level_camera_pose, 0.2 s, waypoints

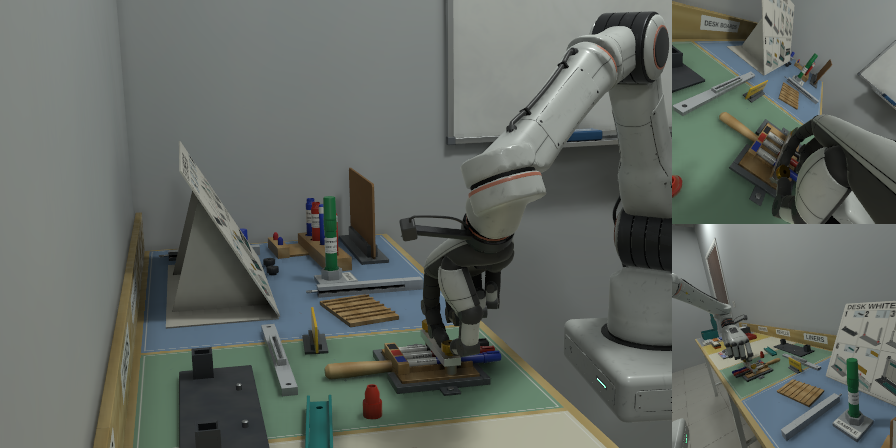R 146 439 1180, 0 100 -1, -18 1 98, 7, tips 20 45 155, 30 84 157, 9 63 98, -14 59 88, -30 57 80. Base. Camera 483, -1 21 98, 100 3 0
R536610545500600499482501598007t500500500i500500500m500500500r500500500l500500500 B500500500

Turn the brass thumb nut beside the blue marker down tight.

R536610545500600499482501598000t507507497i497493497
